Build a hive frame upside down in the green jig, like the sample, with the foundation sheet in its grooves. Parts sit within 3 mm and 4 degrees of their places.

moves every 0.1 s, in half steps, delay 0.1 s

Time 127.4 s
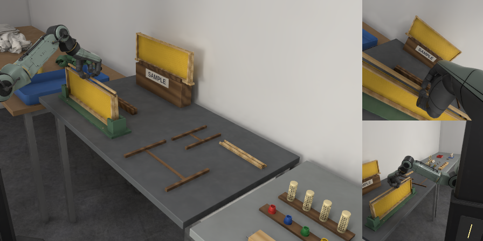C527 R402651639503600504581495559000t522544628i525566631m508554576r486552567e343623542

R501502502
hold
R500500500
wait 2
R500502500
hold
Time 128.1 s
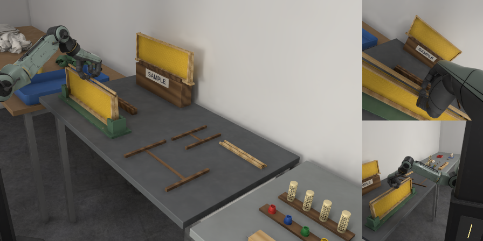C527 R402652639503600504581495559000t522544628i525566631m508554576r486552567e343623542

R499504498
R499506498
R500506500
R500504500
R500502500
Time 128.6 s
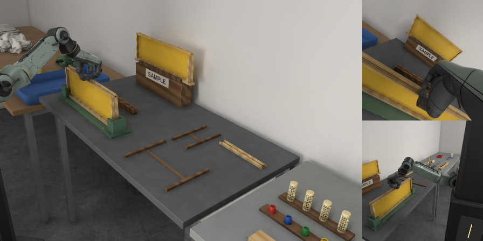C527 R402653639503600504581495559000t522544628i525566631m508554576r486552567e343624541

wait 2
R500502500t502507497i502492495
R500504500t500500501i500499500
R500502500t500499500i500501500
R500498500
R499482498t500498500i500501500
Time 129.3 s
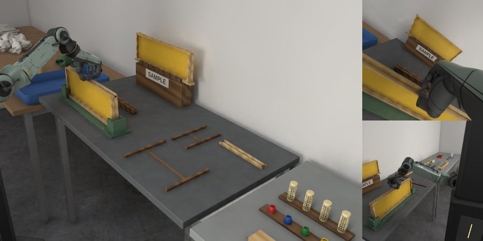C527 R402653639503600504581495559000t522543629i525568631m508554576r486552567e343624542

R498462497t500498500i500501500
R487446490t500495500i499506500m500499505r500498505
R477436480t500492500i499509500m500498509r500497508
R469428473t500490501i498511500m500499510r500498509
R465424471t500489500i499511499m500500507r500499507
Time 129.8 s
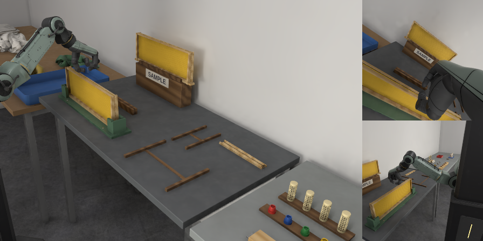C527 R398638635503600505581494558010t522535629i524576631m508552584r487549575e343623542

R471432475t500489500i499511499m500500505r500500505
R478448481498498501500t499490502i498511501
R488472491t499493502
hold
hold
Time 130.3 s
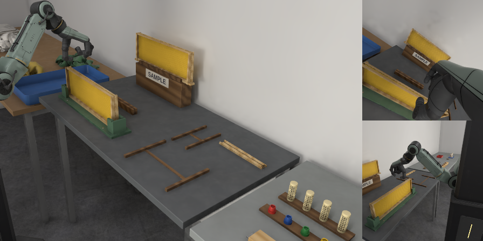C527 R393626631503600505580495559030t521522631i522590632m508552589r487549579e343623544

hold
hold
Rm500500501
hold
hold
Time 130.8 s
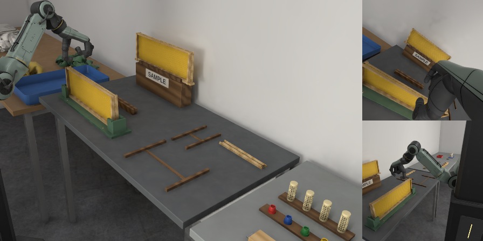C527 R393627631503600504580495559030t521522631i522590632m508552590r487549579e343623544

hold
hold
hold
hold
hold
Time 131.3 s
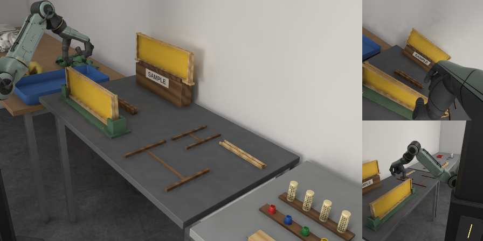C527 R393627631503600504580495559030t521522631i522590632m508552590r487549579e343623544

done
